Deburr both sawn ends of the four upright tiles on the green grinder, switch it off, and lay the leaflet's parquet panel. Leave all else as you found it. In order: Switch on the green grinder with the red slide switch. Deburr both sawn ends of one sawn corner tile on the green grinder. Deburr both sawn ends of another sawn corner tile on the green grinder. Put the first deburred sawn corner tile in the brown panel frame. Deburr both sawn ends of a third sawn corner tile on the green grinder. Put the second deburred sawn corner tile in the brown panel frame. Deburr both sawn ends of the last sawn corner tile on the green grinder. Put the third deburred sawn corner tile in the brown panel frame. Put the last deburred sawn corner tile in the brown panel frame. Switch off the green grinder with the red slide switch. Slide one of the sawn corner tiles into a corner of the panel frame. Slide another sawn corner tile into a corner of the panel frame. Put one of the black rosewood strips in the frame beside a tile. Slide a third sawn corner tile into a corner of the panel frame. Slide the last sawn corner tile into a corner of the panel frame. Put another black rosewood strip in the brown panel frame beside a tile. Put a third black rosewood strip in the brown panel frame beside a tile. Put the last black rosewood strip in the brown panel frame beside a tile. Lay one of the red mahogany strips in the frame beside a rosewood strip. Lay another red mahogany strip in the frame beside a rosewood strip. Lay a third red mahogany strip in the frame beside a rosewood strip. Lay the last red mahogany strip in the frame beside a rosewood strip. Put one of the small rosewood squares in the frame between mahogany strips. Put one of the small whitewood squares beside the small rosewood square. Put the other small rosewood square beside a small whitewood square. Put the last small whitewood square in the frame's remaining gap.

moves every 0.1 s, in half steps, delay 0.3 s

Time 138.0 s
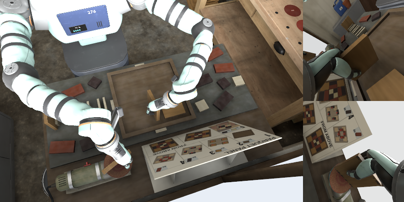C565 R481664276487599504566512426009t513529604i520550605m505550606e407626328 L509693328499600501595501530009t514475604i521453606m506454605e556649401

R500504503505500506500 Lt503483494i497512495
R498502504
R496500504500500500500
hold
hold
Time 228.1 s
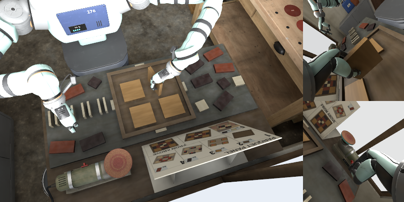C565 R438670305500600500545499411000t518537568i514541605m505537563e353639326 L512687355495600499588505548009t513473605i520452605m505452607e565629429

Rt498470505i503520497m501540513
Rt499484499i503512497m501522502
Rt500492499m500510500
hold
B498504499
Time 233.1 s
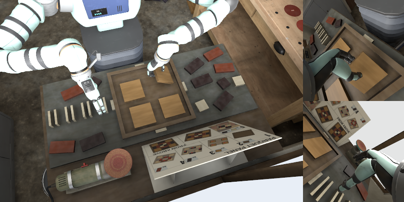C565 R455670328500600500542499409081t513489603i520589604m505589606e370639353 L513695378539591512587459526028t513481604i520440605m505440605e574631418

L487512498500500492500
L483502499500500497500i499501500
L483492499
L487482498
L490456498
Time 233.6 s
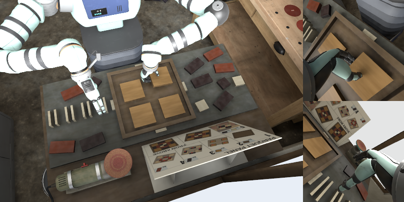C565 R454670328500600500542499409081t513489603i520589604m505589606e370639353 L508703376555582516578443524029t513481604i520440605m505440605e565632405

L492434500t500503500i500497500m500497500
L493440501t500508500i501491500m500492500
L497460503t500510500i501489500m500490500
L500478503t500508500
L501490501i500496500
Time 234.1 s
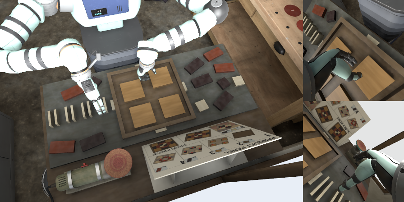C565 R454670328501600500542499409081t513489603i520589604m505589606e370639353 L505693375555582516578443524031t512482604i519439605m505439605e562625403

L500494500
hold
L500498503
hold
hold
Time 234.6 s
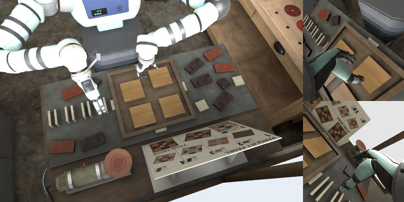C565 R454670328500600500542499409081t513489603i520589604m505589606e370639353 L504690375555582516578443524049t512491604i520430605m505430605e562623404

hold
hold
L501498504
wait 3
R492514483t499509501i500495501m500495500 L498504480499508514500
R485534460500502500500i500489501m500489500 L495510456497518530500
R478554436500504500500t500508501i500494501 L495518437496526541500
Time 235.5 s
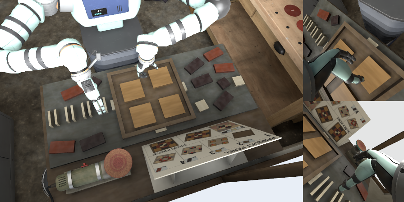C565 R454670328501600500542499409081t513489603i520589604m505589606e370639353 L505690375555582516578443524049t512492604i520430605m505430605e562623404

R471568419500504500500t500505500i500496500m500496500 L493522426494530548500
R467574412500504500500i501500500 L493524420494532553500
R467572415499504501500t500508501i500496500m500498500 L493526420493530552500
R471562432497504500500t500501500i500498500 L491534427493524541500
R479546452497504500500t500506500 L491540439494516527500
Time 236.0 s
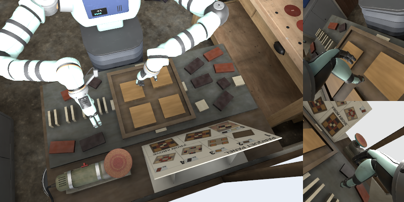C565 R449684313500600501540501408067t513500604i520580606m505579606e368650355 L502695360527596506596473507050t512492604i520430605m505430605e565640406

R489526475t500497500 L492536464496508514500
R497510494t500497500 L494530487
R500500503 L485514489
L475502484
L470498478
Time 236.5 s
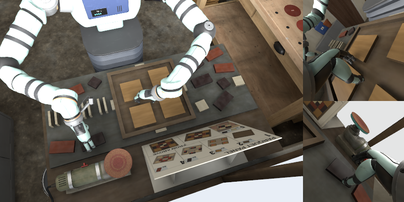C565 R444697298500600501538501407060t513505605i520578606m505578606e369655356 L500704344500600501600500491050t512492604i520430605m505430605e558653402

L467498476
L469496477
L474496480
L484496488
L492496497
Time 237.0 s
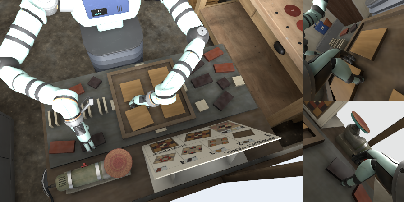C565 R444698298500600500538500407064t513501605i520578606m505577606e369656356 L492706338500600501600500491050t513492604i520430605m506429605e549655395

L500496506
L506498513
L509496519
L510490520
L516472524
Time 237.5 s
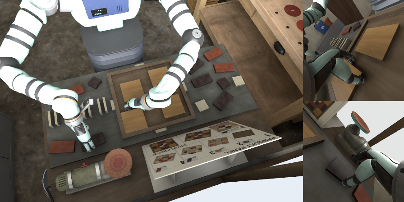C565 R444698298500600500538500407064t513501605i520578606m505577606e369656356 L489706336500600500600500491051t513493604i520430605m506429605e548655395

L522458531
L537468547
L552486564
L558496571e565492557
L558498571e560490561
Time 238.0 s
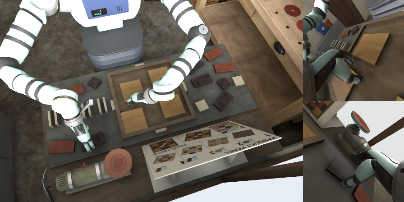C565 R444698298500600500538500407064t513501605i520578606m505577606e369656356 L493701341500600500600500491050t513492604i520430605m505429605e554653398

L557504570e553496565
L553510565e543498560
L533524543
R499498501 L513536521
L509524516
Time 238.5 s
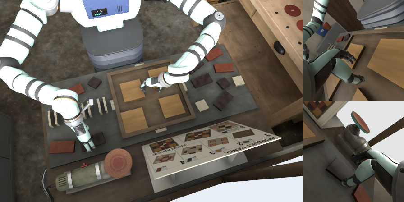C565 R444697298500600500538500407064t513501605i520578606m505577606e369656356 L508700359500600499600500492050t513492604i520430605m505429605e571650415

L513506526500500500500
L517498534
L518498538
L517498534
L513498526
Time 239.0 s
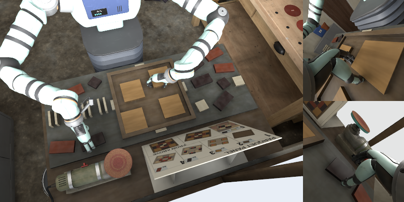C565 R444698298500600500538500407064t513501605i520578606m505577606e369656356 L514706368500600500600500492050t512492604i520429605m505429605e577652425

L506498516
L501498504t502500500
L495498491t504500500i500502500
L491496484
L491490487
